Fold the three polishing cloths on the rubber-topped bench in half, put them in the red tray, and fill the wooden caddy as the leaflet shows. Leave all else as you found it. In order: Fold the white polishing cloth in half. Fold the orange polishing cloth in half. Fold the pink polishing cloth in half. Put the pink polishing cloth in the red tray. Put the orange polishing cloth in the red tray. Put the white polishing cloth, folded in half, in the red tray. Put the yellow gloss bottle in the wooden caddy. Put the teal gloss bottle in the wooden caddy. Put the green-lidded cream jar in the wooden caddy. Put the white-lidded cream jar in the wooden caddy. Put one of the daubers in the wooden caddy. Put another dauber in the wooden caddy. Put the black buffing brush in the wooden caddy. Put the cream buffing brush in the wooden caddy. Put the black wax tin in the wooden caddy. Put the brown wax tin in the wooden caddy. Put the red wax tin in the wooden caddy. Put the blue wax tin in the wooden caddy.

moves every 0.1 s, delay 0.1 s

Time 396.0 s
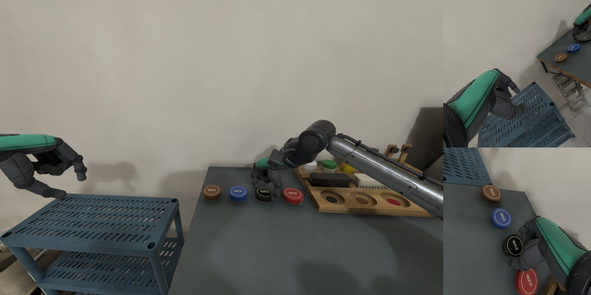C524 R529579348500600500444500583032t515514624i515579625m506543568r490540560l479540554e598557269 L426546316517596522474526407015t515474624i515432625m506457574r490460566l479461560e372533212 E506510

Rm500500497r500501497l500500498
R500496500
R500492500
R501487500m500501498r500501499l500501499
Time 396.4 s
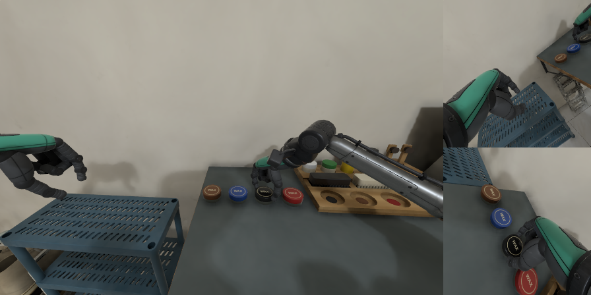C524 R529578348500600500444500583032t515514624i515579625m507544564r490541557l479540552e598557270 L426546316517596522474526407015t515474624i515432625m506457574r490460566l479461560e372533212 E506510

R502486499
R503485499
R506486499m500501500r499501499l500501499
R518487498
